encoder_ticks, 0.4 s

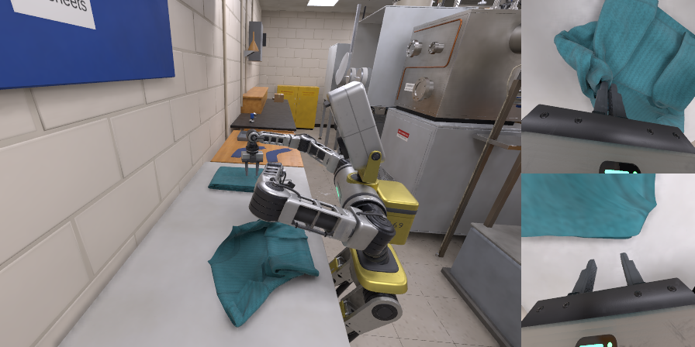R joints 101 55 -92 77 -85 99 -86, 505 -362 980, 0 -1 -100, -95 -33 0, 44. L joints 109 15 -99 107 -74 81 114, 350 -7 953, 0 0 -100, -41 91 0, 4. Torso joints 354. Base. Camera 268 790 1501, 15 -90 -41, -98 -18 4
3201,2669,1001,2927,1076,3170,1067,44,3287,2216,925,3266,1208,2972,3342,4,354,0,0,2048

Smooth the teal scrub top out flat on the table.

3201,2658,1002,2908,1076,3172,1093,44,3287,2262,934,3329,1209,2979,3275,1,354,0,0,2048
